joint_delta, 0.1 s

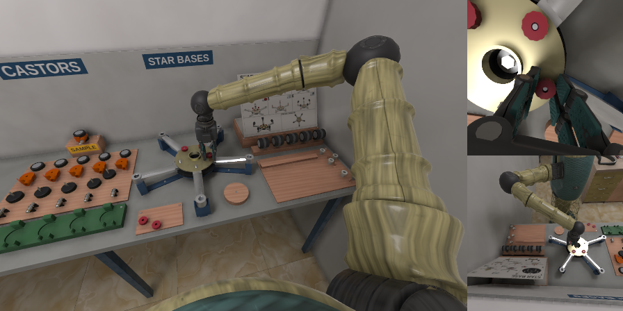R joints 117 41 54 106 -74 -69 -107, 729 -186 94, 0 0 -100, -29 -96 0, 26. Torso joints 577. Base. Head -24 42. Camera 127 -35 625, 68 -30 -66, -40 -91 0

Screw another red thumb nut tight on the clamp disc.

R516492480500514514735491 T499 B500500500 E501500
